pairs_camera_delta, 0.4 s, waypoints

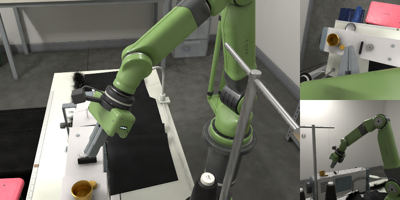R -136 125 645, -46 86 23, -55 -48 69, 0. Camera 805, 1 -81 -58

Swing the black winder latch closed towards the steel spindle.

position x=-33 y=+32 z=+21 rotation rx=+0.8 ry=+0.5 rz=+0.8 grip=+1
